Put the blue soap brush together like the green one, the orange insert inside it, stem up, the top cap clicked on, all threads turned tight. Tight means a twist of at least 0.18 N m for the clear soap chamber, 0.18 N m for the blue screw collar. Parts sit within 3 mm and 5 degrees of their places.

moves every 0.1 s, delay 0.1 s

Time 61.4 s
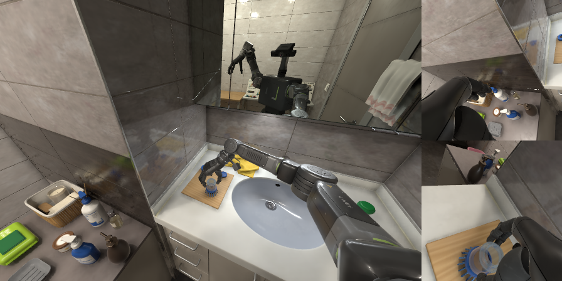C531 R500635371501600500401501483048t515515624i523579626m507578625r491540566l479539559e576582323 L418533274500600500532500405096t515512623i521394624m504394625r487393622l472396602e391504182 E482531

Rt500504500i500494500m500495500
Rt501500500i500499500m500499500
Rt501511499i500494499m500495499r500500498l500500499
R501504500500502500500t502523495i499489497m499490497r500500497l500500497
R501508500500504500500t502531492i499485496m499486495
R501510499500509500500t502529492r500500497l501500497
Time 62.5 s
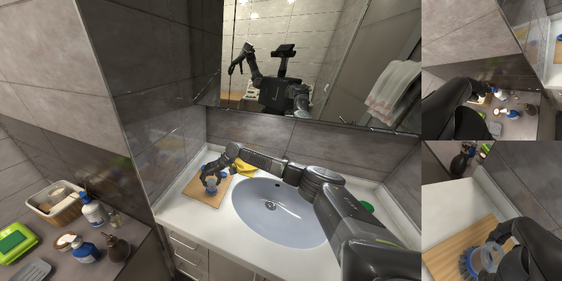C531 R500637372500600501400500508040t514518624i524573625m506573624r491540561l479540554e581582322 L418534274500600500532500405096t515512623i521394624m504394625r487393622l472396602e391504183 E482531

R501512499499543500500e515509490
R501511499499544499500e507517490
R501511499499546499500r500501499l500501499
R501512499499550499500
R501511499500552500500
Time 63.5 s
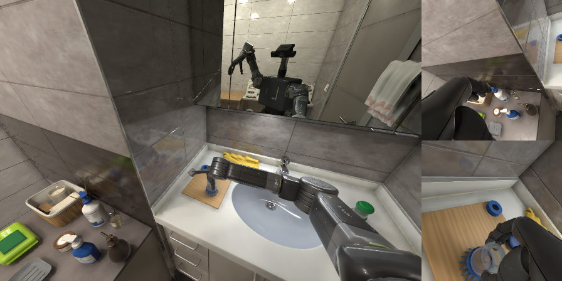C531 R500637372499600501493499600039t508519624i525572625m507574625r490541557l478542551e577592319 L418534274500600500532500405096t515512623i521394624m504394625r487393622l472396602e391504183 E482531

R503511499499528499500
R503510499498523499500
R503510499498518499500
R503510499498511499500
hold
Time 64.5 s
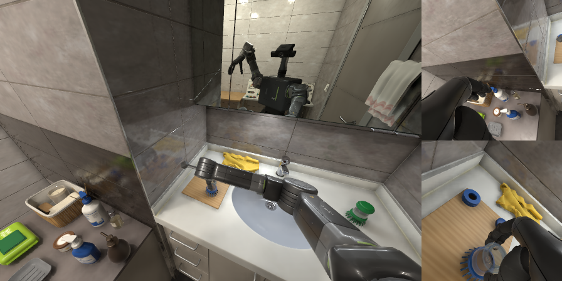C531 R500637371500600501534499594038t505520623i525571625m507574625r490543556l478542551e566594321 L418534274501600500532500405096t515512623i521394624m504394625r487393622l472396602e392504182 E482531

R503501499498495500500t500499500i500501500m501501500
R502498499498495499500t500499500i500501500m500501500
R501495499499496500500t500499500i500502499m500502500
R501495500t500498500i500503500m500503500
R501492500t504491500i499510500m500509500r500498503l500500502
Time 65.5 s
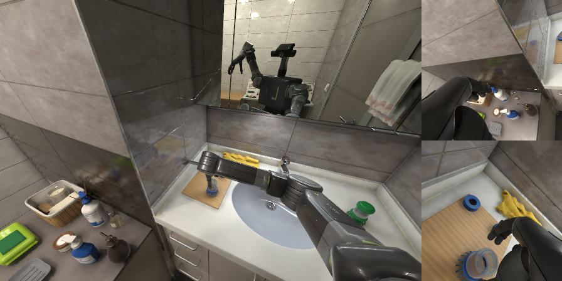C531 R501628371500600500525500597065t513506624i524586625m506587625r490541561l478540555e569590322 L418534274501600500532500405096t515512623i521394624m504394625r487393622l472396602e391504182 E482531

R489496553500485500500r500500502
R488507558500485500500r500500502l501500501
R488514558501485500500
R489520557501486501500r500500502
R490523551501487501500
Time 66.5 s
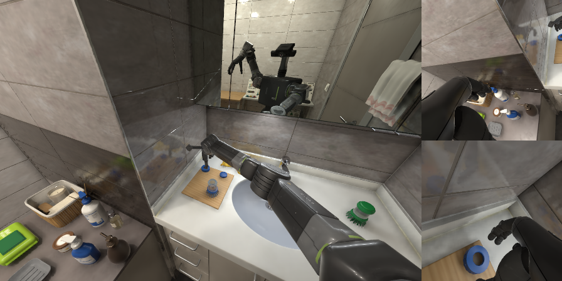C531 R492637411501600499486501599065t515507624i524587625m506587625r490540565l479539559e544584326 L418534274500600500532500405096t515512623i521394624m504394625r487393622l472396602e392504182 E482531

hold
hold
hold
hold
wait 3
R501503500
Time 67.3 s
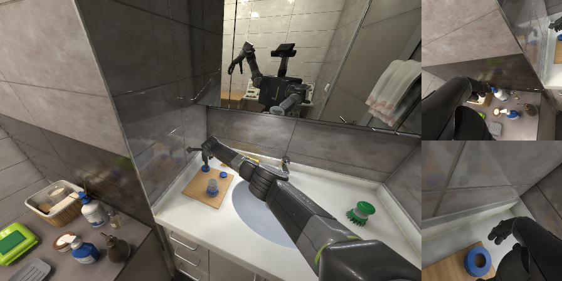C531 R492639412501600500485500599065t515507624i524587625m506587625r490540565l479539559e544584326 L418534274501600500532500405096t515512623i521394624m504394625r487393622l472396602e392504182 E482531

R500507500
R500512500
R500513500
R501513500
R500511499
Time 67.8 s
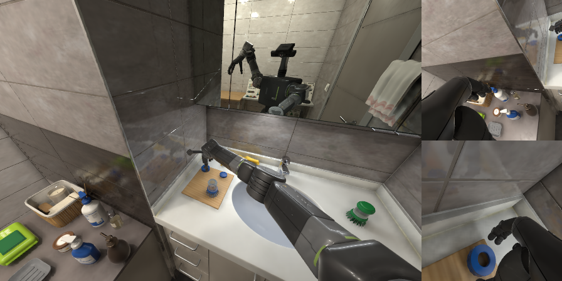C531 R492644413501600500485500599065t515507624i524587625m506587625r490540565l479539559e542586325 L418534274501600500532500405096t515512623i521394624m504394625r487393622l472396602e392504182 E482531

R501508499
R501505500
R501502500
hold
hold
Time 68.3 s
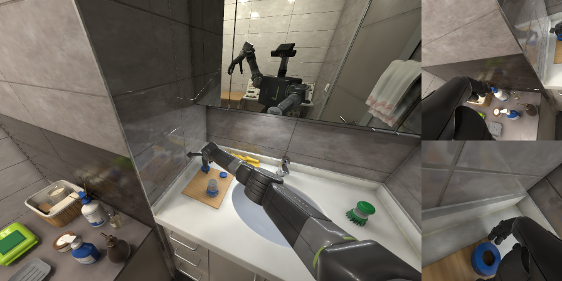C531 R492647413501600500485500599065t515507624i524587625m506587625r490540565l479539559e540587324 L418534274501600500532500405096t515512623i521394624m504394625r487393622l472396602e392504182 E482531

hold
Rt500503500i500497500m500497500
Rt500505500i500495500m500495500
Rm500495500
Rt500505500i500495500m500495500
Rt500504500i500495500m500495500
Rt500504500i500495500m500495500
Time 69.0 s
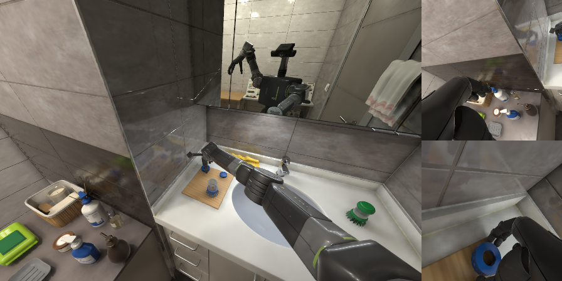C531 R492647412501600500485500599055t515511624i524581625m506581625r490540565l479539559e540587324 L418534274501600500532500405096t515512623i521394624m504394625r487393622l472396602e392504182 E482531

Rt500504500i500495500m500495500
Rt500499500i500499500m500495500
Rt500505500i500498500m500498500
Rt501517498i499493499m500494499r500500498l500500498
Rt502529494i499487498m500489497r500500497
Rt502531493i499485497m499487496l501500497
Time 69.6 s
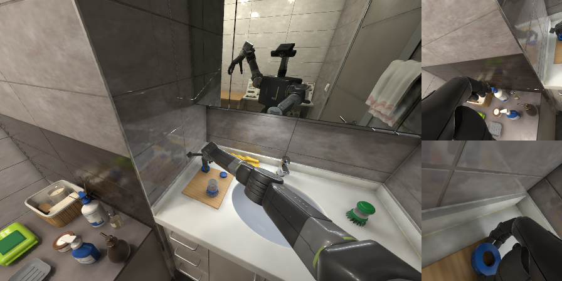C531 R492647412501600500485500599047t515514625i524577626m506576625r490540565l479539559e540587324 L418534274501600500532500405096t515512623i521394624m504394625r487393622l472396602e392504182 E482531

R501498500500499500500t502531492i498482496m499484495r500500497
R501493500500498500500i498482496r499500497l501500498
R501487498500495500500l500500498e511494504
R502481492500486500500t503531492r500500497l500500498
R505478484499476500500
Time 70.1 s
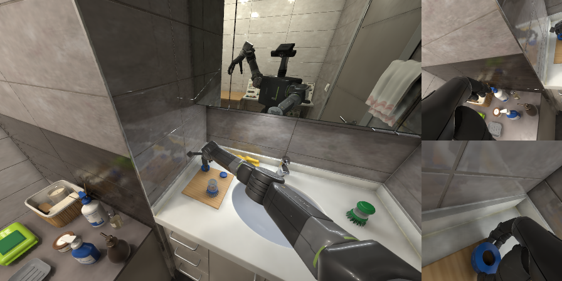C531 R492645412501600500482500598045t515516624i524576625m506575625r490540560l479539555e542586325 L418534274501600500532500405096t515512623i521394624m504394625r487393622l472396602e392504182 E482531

R507474473499466501500r500501497l500501498
R509472464499459501500
R510472458500456501500
R511472455500455501500r500501499l500501498
R511475454499455500500
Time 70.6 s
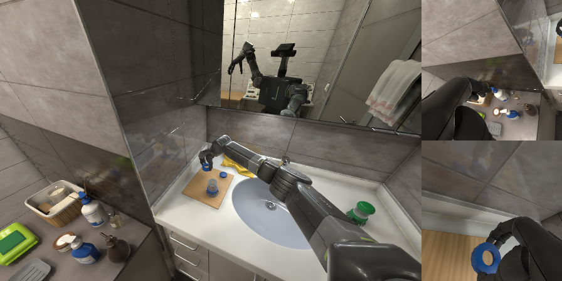C531 R494634400501600500434500576045t515516624i524576625m506575625r490541557l479541553e563586324 L418534274501600500532500405096t515512623i521394624m504394625r487393622l472396602e391504182 E482531

R510477454499454500500
R509481455499454500500r499501499
R509485458499455501500e511495499
R508491465499460501500
R506497472499466500500
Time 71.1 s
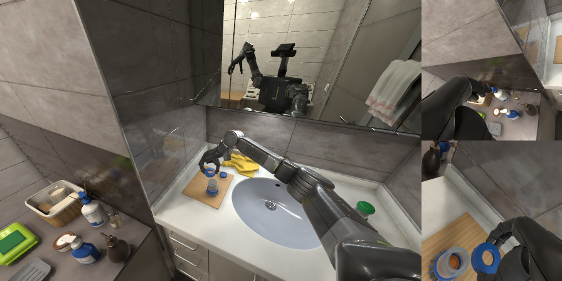C531 R499624379501600501401501512045t515516624i524576625m506575625r490542556l478541551e574585322 L418534274501600500532500405096t515512623i521394624m504394625r487393622l472396602e391504182 E482531

R503503482499474500500
R501506490499481500500
R501505497499490500500
hold
hold
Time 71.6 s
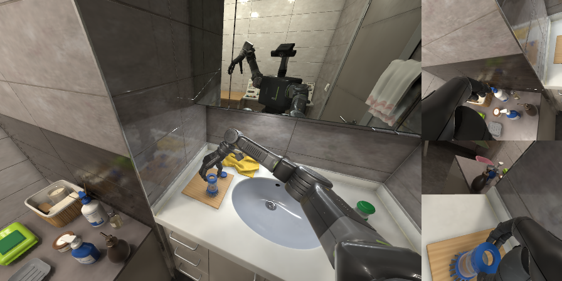C531 R501625371500600501404500473045t515516624i524576625m506575625r490542556l478541551e572585323 L418533274500600500532500405096t515512623i521394624m504394625r487393622l472396602e391504182 E482531

hold
hold
R501501499
R502502499
R502504498
R502504499
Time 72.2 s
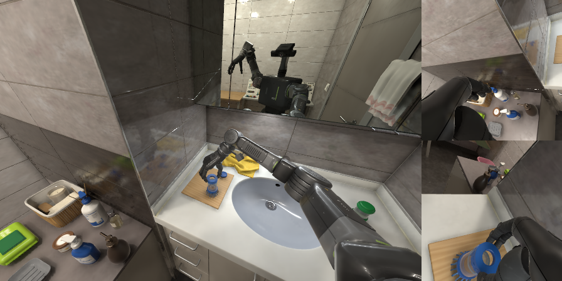C531 R501626371500600500404501473045t515516624i524576625m506575625r490542556l478541551e572585323 L418533274500600500532500405096t515512623i521394624m504394625r487393622l472396602e391504182 E482531

R501505499
R501504500
R500504500
R500504500
hold
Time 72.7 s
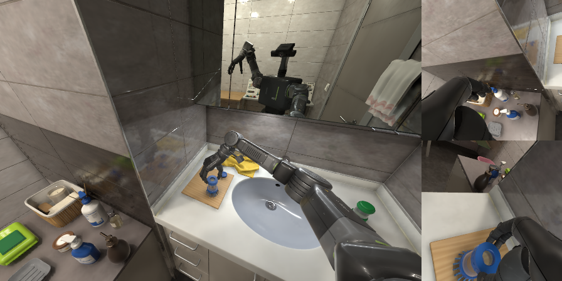C531 R501628370500600500404500473045t515516624i524576625m506575625r490542556l478541551e572586322 L418533274500600500532500405096t515512623i521394624m504394625r487393622l472396602e391504182 E482531

R500499500
R500499500
hold
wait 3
R500503499500503500500
R500505499500507500500
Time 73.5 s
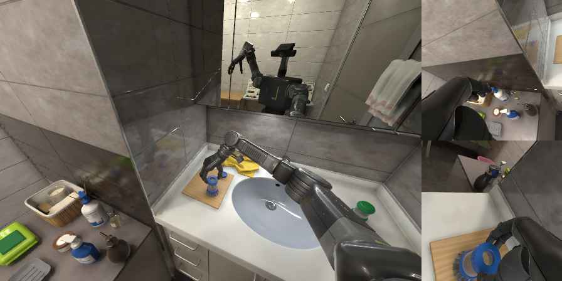C531 R501628371500600500404500473044t515516625i524576625m506575625r490542556l478541551e572586322 L418533274500600500532500405096t515512623i521394624m504394625r487393622l472396602e391504182 E482531

R501506499500515500500
R501505500500523500500
R501505500500536500500
R501506500499547500500
R501506499499553500500e525510484
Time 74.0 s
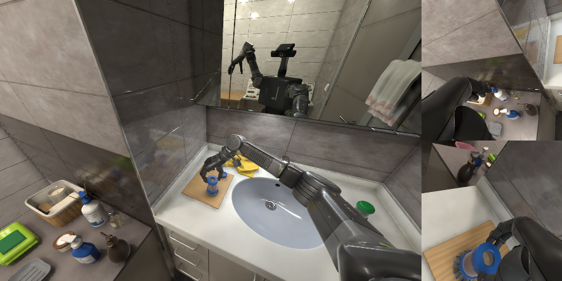C531 R501628371500600501400500501044t514516624i524575625m506575625r490542556l478541551e579587320 L418533274500600500532500405096t515512623i521394624m504394625r487393622l472396602e391504182 E482531

R501505499499554500500e515513487
R501505499500554500500e504515491
R501505499500555500500
R500505499500556500500
R500505499499556499500
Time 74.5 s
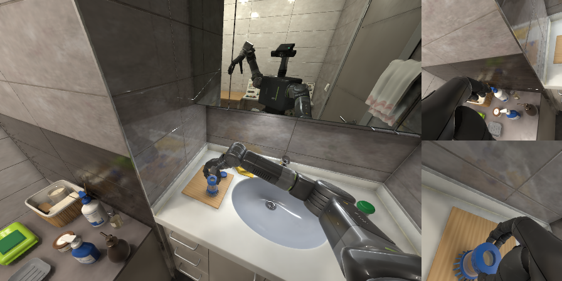C531 R501628371500600500435500576044t513516624i524575625m506575625r490542556l478541551e585592315 L418533274500600500532500405096t515512623i521394624m504394625r487393622l472396602e391504182 E482531

R500505499499556499500
R500505499500555499500e459509510
R500505499500547499500e463505509
R500505499500536499500
R500504499499522499500
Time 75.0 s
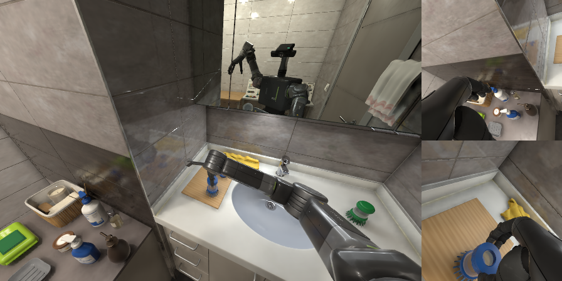C531 R502628371500600500516500599044t513516624i524575625m506575625r490542556l478541551e570597318 L418533274500600500532500405096t515512623i521394624m504394625r487393622l472396602e391504182 E482531

hold
hold
hold
R500503499500499500500t504526495i498487498m501488497r500501500
R500502499500498500500t501510499i499495499m500495499
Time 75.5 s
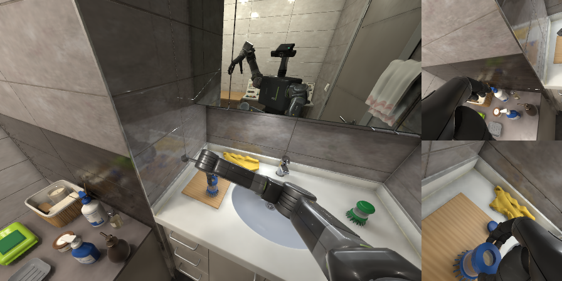C531 R502628370500600500535500594044t514516624i524575625m506575625r490542556l478541551e565598319 L418533274500600500532500405096t515512623i521394624m504394625r487393622l472396602e391504182 E482531

R500501499499498500500t500499500i500501500m499500500r500499500
R500500500499498500500m499501500r500499500
R500499500499497500500t499498500i500501500m500501500
R501500500500494500500t500498500i500502500m500502500
R501500500500486500500t500495500i500505500m500505500r500500501l500500501
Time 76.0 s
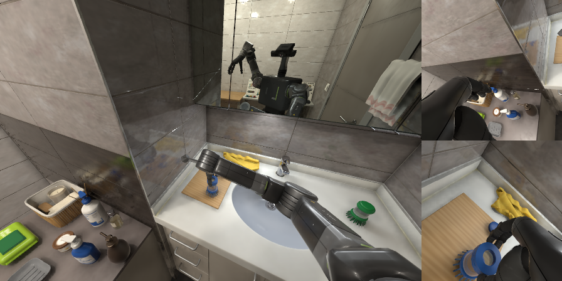C531 R502628370500600499531500595050t514513625i524578625m505578625r490542556l478541551e566598319 L418533274501600500532500405096t515512623i521394624m504394625r487393622l472396602e392504182 E482531

R501500500500477500500t501492500i500509500m501510500r500500503l500499503
R501499500500464500500t501494500i500507500m501507500r500499504l501497504
R501499500500454501500t501497500i500503500r500499507l501498505e539488493
R501499501500448501500t501500500r500499505l501500503
R501499501500446501500r500499504l500500502
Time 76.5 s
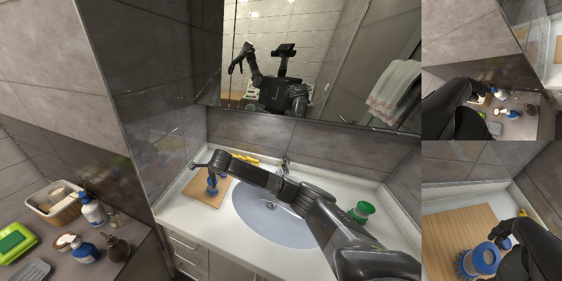C531 R502628370501600499480501598065t515506625i524586625m506586625r490541562l479539556e576595317 L418533274501600500532500405096t515512623i521394624m504394625r487393622l472396602e392504182 E482531

R501499501500446501500t500501500r500500502l500500502
R500498501500446501500r500500502
R500498501500447501500l501500502
R499498501500448501500
R499499501500448501500
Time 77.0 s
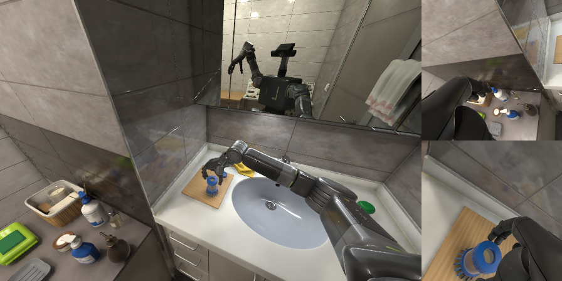C531 R502628370502600500412501548064t515507625i524586625m506586625r490540566l479539559e586589316 L418533274500600500532500405096t515512623i521394624m504394625r487393622l472396602e391504182 E482531

R499499501499448501500l500500501
R499499500500454501500
R499498500500465501500
R500499499500479500500
R500499500500491500500
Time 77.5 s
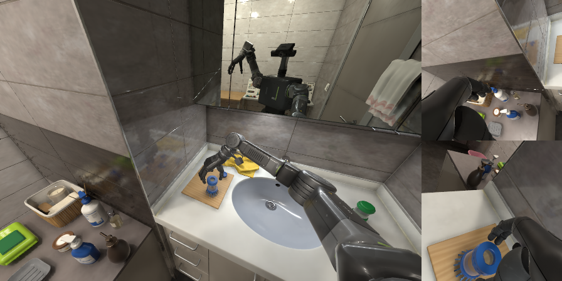C531 R501628370500600500402500479064t515507625i524586625m506586625r490540566l479539560e575587321 L418533274500600500532500405096t515512623i521394624m504394625r487393622l472396602e392504182 E482531

hold
hold
R501499500
Rt500504500i500495500m500495500
R500499500500498500500
Rt500504500i500495500m500495500
